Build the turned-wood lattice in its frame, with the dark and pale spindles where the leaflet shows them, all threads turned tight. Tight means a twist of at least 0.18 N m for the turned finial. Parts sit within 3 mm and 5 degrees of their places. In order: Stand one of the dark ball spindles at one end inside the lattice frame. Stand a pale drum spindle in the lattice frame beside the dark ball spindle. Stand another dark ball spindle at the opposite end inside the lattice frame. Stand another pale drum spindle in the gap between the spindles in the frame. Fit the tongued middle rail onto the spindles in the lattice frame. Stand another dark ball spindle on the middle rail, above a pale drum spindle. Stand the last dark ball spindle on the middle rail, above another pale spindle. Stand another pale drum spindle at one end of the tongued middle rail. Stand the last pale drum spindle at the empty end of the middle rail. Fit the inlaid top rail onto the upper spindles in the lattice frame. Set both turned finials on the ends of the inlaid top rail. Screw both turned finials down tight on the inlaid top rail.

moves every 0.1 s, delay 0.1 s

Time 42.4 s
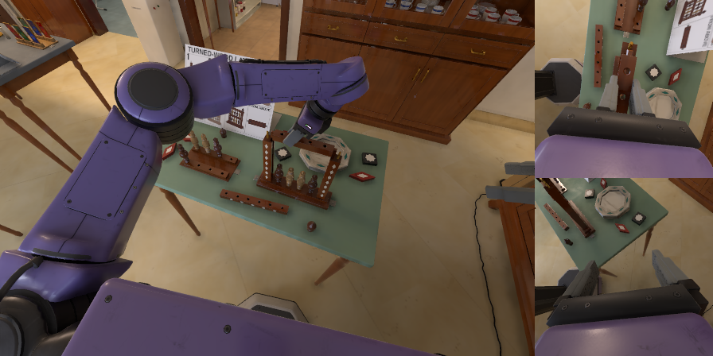C556 R630602319457571556579500561094e630574209 L514609358459590517538500593024e459548316

hold
L499501500
L499503501
L499507501
L499512500
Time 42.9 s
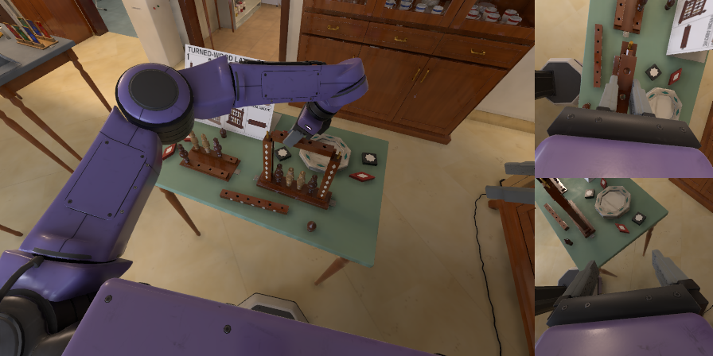C556 R630602319457571556579500561094e630574209 L513609358460590517538500593024e459548316

L499517500
L500523500
L500533500
L500543500
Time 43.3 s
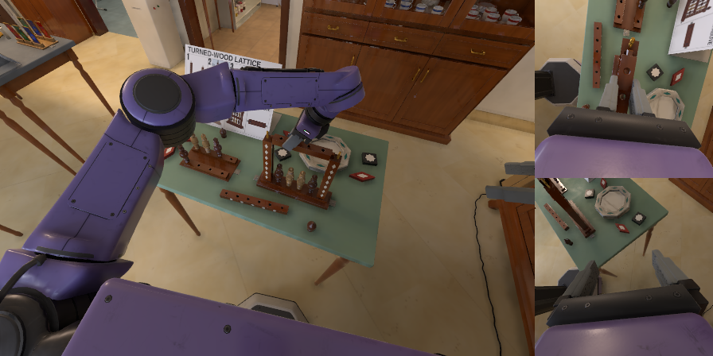C556 R630602319457571556579500561094e630574209 L513614358459590517538500593024e459551317

L500551500
L500553500
L500547500
L500537500
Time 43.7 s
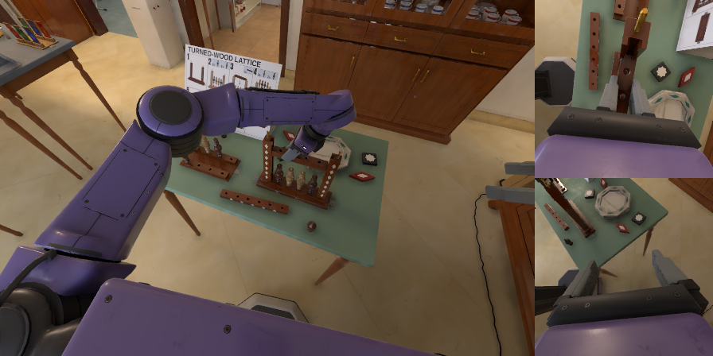C556 R630602319457571556579500561094e630574209 L513628358459590516538500593024e460559318

L500527500
L499520500
L499513500500500500500
hold
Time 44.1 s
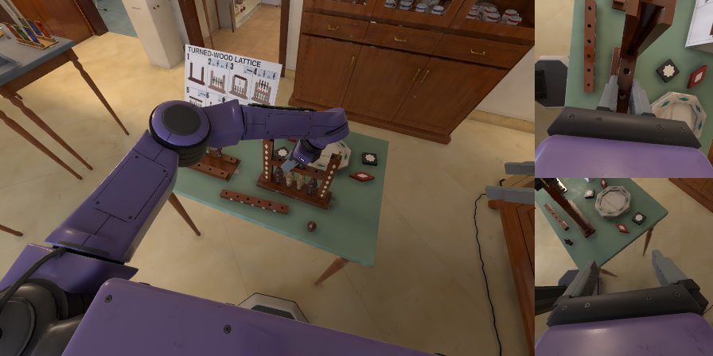C556 R630602319457571556579500561094e630574209 L513638358459590517538500593024e461565319

hold
hold
hold
L500502500500500500513
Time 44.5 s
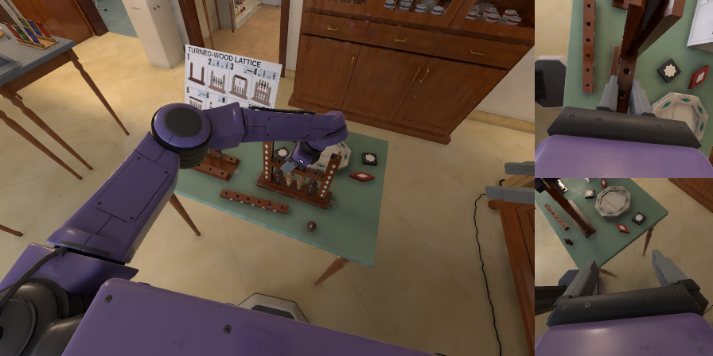C555 R630602319457571556579500561094e630574209 L513639359459590517538500593024e461566319

hold
hold
hold
L500498499
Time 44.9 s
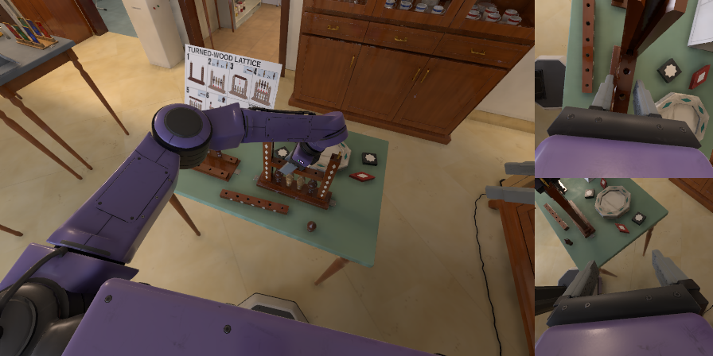C556 R630602319457571555579500561094e630574209 L513640358459590517538500593037e461566318

L499491500
L499482499
L497469494
L493460486
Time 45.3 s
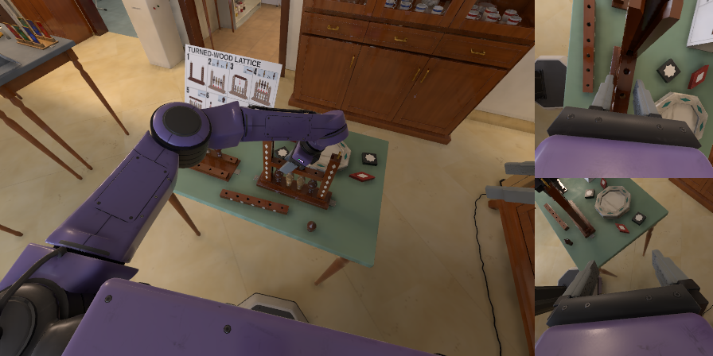C556 R630602319457571556579500561094e630574209 L513638358459590517538500593037e461565319

L483464473500501501500
L472475464501503501500
L458489470502509502500
L448498484503516503500
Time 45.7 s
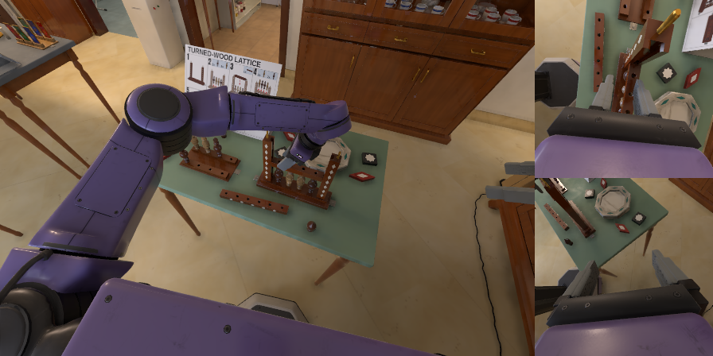C556 R630602319457571556579500561094e630574209 L509627352459590518539499592037e454557320

L441504498504521503500
L438507507504523504500
L437509512505524504500e435496493
L437509515505524504500
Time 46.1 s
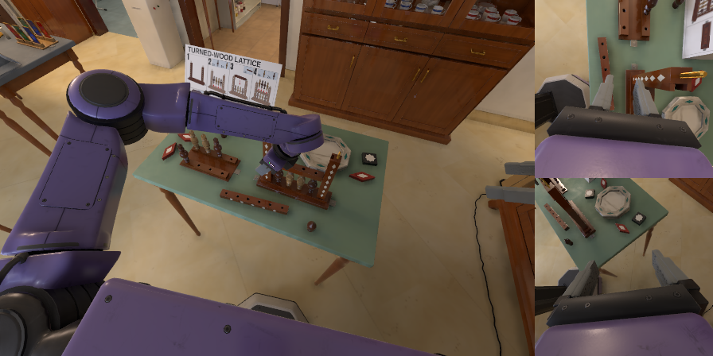C556 R630602319457571556579500561094e630574209 L493627349462588529555496583037e436552320

L438510518505524504500
L439509521505524504500
L440509523505524504500
L441509525506524504500
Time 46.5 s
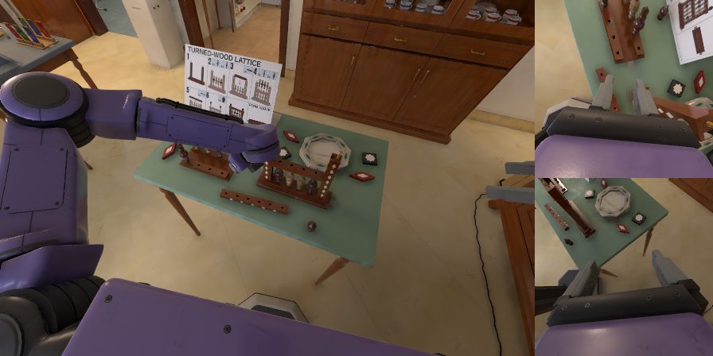C556 R630602319457571556579500561094e630574209 L474630355468584543575495566037e415552316

L442509525506524504500
L442509526506524504500
L442509525506524504500
L442509526506524504500
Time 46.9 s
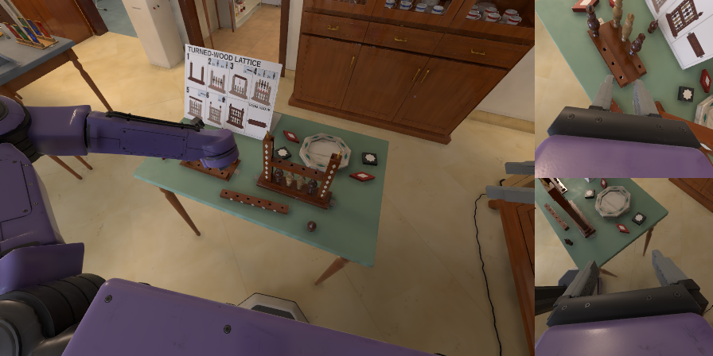C556 R630602319457571556579500561094e630574209 L456633363477580556590495544037e396554307

L442509525506524504500
L442509526506524503500
L442509525506524503500
L444509525506524503500
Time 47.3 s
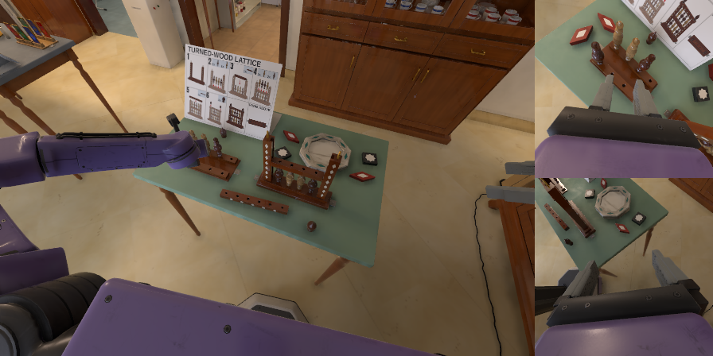C556 R630602319457571556579500561094e630574209 L438635371490576564598497519037e380561292

L452512524506521503500
L462515523505517502500
L476521523503511502500
L486525523
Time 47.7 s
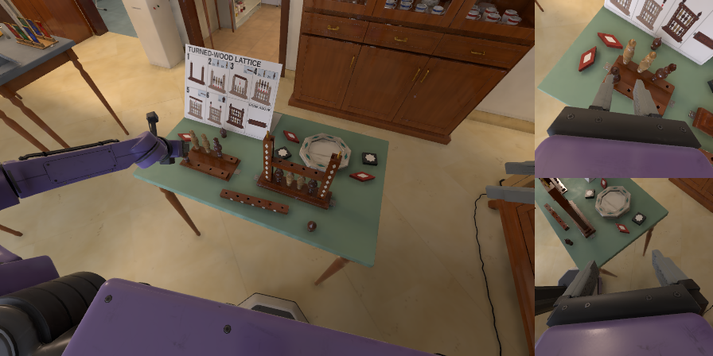C556 R630601319457571556579500561094e630574209 L423639379503572569600499496037e373567281

L495526521
L499524517
L501516511
L501509506
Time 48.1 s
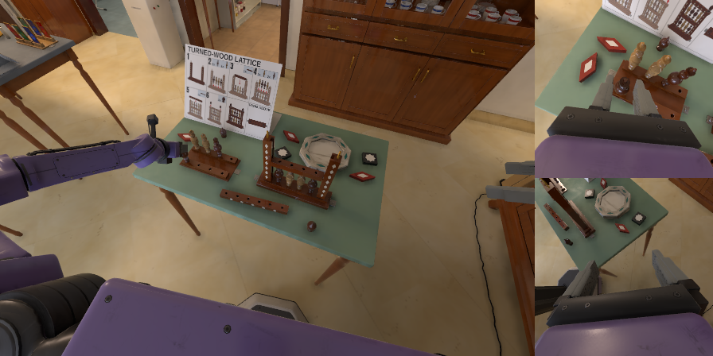C556 R630602319457571556579500561094e630574209 L419647386506571570600501491037e376566286

hold
hold
hold
hold
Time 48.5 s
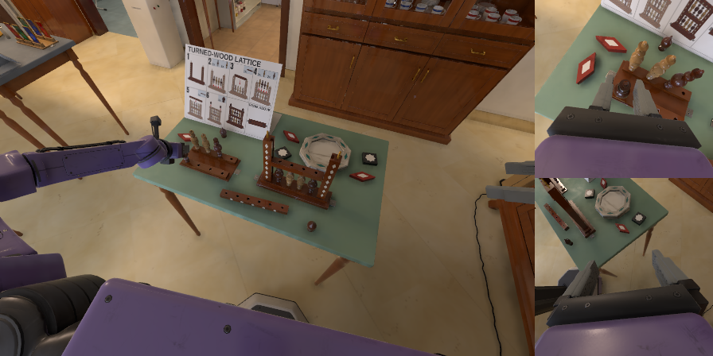C556 R630602319457571556579500561094e630574209 L420649387506571570600500491037e377566289

L500500500500500500463
hold
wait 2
L500495500
L500487500
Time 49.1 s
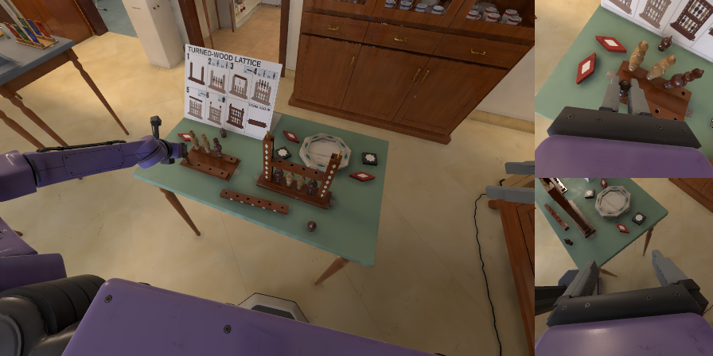C556 R630602319457571556579500561094e630574209 L420649387506571570600500491019e377566289

L506478497
L517473492500502500500
L533472486500504500500
L549474479500506500500
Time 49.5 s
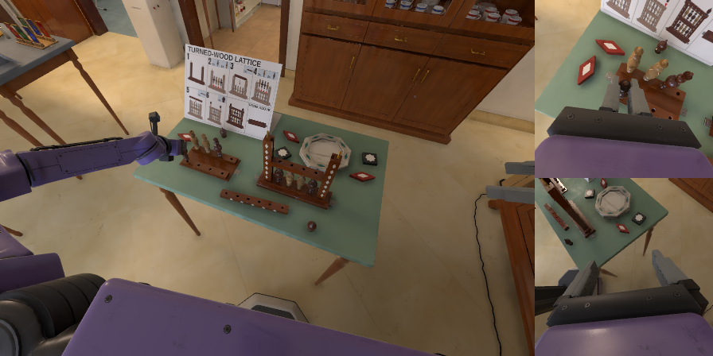C556 R630602319457571556579500561094e630574209 L421644387506571570600500491019e376565287

L561477475500508500500
L567479472500508500500
L569480471500509500500
L570480470500509500500
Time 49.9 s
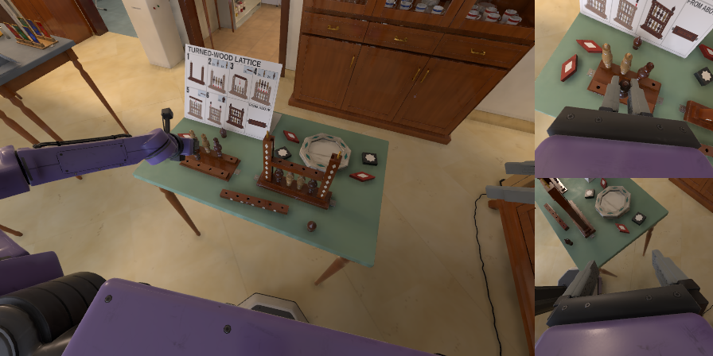C556 R630602319457571556579500561094e630574209 L435637381510571570599500485019e377563288

L570480470500509500500
L570481469500509500500
L570480470500509500500
L570481469500509500500
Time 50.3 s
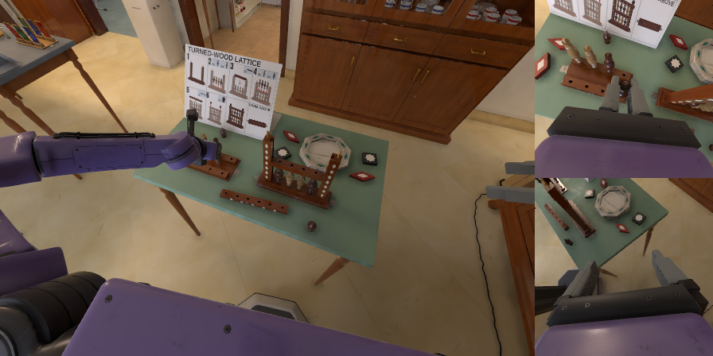C556 R630602319457571556579500561094e630574209 L459630371517571568597501475019e383558295

L570480470500509499500
L570481469499509499500
L570480469499509500500
L571480469500509500500
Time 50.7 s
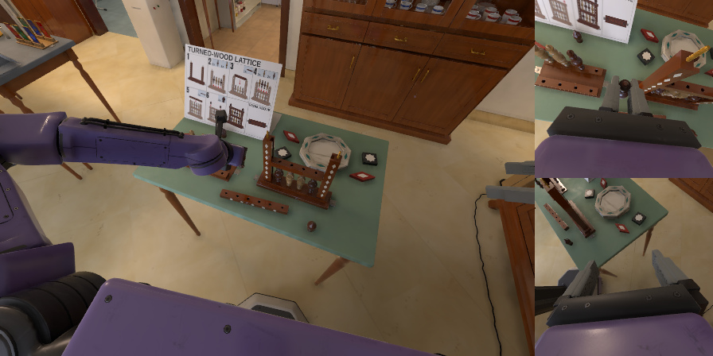C556 R630602319457571556579500561094e630574209 L480624361524571566594500466019e393552304

L571480469500509500500
L571481469500509500500
L569482472500509500500
L565483477500509500500
